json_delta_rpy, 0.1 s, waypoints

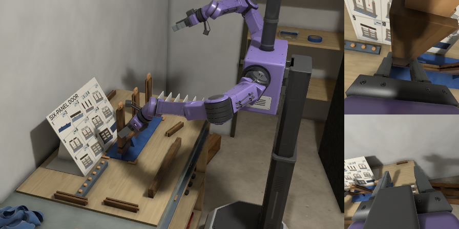R 513 -157 1330, 87 0 -49, 0 -100 0, 60. L 590 379 999, 70 0 -71, -1 -100 0, 43. Base. Camera -12 1736 1924, 24 -84 -49, -96 -29 3

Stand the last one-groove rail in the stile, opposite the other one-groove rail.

{"right": {"position": {"x": 0.0, "y": 0.6, "z": -0.8}, "rotation": {"roll": -0.1, "pitch": 0.0, "yaw": -0.2}}, "left": {"position": {"x": 0.1, "y": 0.1, "z": -11.2}, "rotation": {"roll": -0.4, "pitch": -0.7, "yaw": 0.0}, "grip": 0.35}, "base": {"forward": 0.0, "left": 0.0, "turn_left": -0.1}}
